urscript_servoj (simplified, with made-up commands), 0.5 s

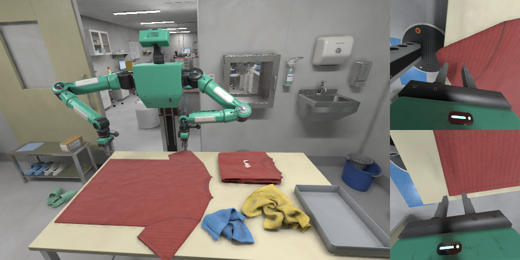R joints 81 68 -120 128 -118 63 -23, 374 -319 70, -1 0 -100, 100 0 -1, 35. L joints 43 51 -90 139 43 -88 -3, 283 181 63, 1 0 -100, 100 -1 1, 35. Torso joints 730. Base. Camera 1339 343 679, -90 -8 -42, -7 100 -4
right: servoj([1.4113, 1.1864, -2.0866, 2.2321, -2.0591, 1.1049, -0.3934])
right: rq_move(175)
left: servoj([0.7580, 0.8984, -1.5633, 2.4208, 0.7560, -1.5390, -0.0460])
left: rq_move(175)
set_torso([0.730])
set_base([0.000, 0.000, 0.0000])

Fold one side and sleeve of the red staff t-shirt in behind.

right: servoj([1.4217, 1.1748, -2.1217, 2.2235, -2.0759, 1.0801, -0.3821])
left: servoj([0.7565, 0.8997, -1.5643, 2.4207, 0.7544, -1.5371, -0.0467])
set_torso([0.729])
